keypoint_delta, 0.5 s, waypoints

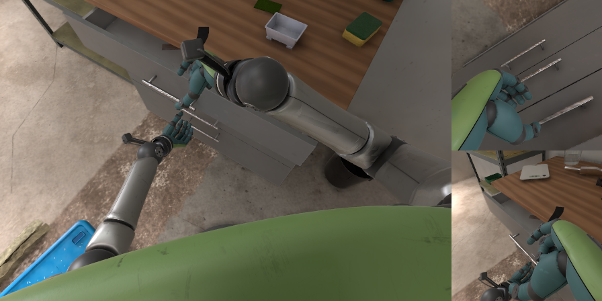R -93 417 323, -67 75 -2, -3 0 100, 47, tips 15 4 124, 15 89 124, 6 44 74, -10 41 66, -22 39 59. L -158 766 453, 38 3 92, 2 -100 2, 38, tips 15 -20 124, 21 -73 125, 4 -74 125, -13 -74 122, -27 -76 109. Camera 1427, 0 92 40, 100 0 0

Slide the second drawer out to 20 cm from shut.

R500500500500500495500500504t501500500i500500500m500500500r500500499l500500500 L558509579501507500502495500t500498500i499501501m500503500r500502500l500502500
